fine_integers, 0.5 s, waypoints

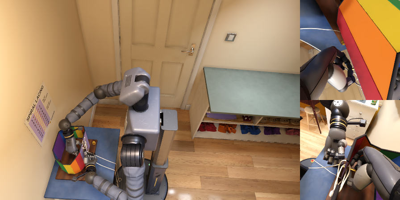R 420 40 215, -39 -10 -91, 1 99 -11, 6, tips 18 32 107, 18 62 108, 7 43 74, -10 40 66, -21 39 59. L 394 30 219, 36 -90 25, 1 27 96, 0, tips 17 -35 106, 20 -50 107, 7 -44 65, -10 -42 58, -22 -41 53. Base. Camera 46 649 1600, -4 -61 -79, -100 -3 7
41980,3968,21507,-509,-27335,1534,572,1801,3197,10668,1775,6221,10817,651,4318,7367,-963,4010,6621,-2140,3930,5930,39357,2995,21910,12847,3265,2332,0,1710,-3522,10607,1958,-4971,10745,654,-4396,6540,-973,-4199,5797,-2184,-4134,5254,0,0,0

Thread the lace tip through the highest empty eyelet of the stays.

41928,4051,21495,-498,-27335,1523,0,1801,3598,10668,1895,5502,10829,572,4316,7383,-964,4014,6633,-2120,3931,5935,39332,2999,21925,12844,3266,2339,0,1752,-3905,10441,2030,-4584,10494,649,-4397,6531,-978,-4211,5779,-2149,-4094,5312,-10,-4,0
